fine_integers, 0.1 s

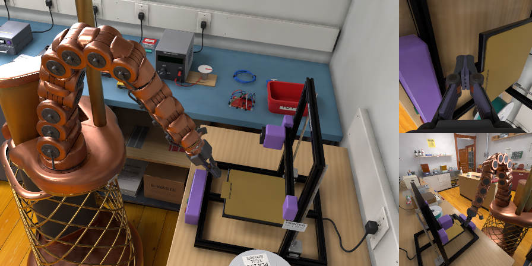R 436 387 950, 43 44 -79, 55 56 61, 0. Camera 1045 -212 1873, -58 48 -66, 59 81 7
43601,38692,94951,10479,25509,8734,0

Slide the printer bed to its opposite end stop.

44446,39777,94037,10471,25505,8782,48
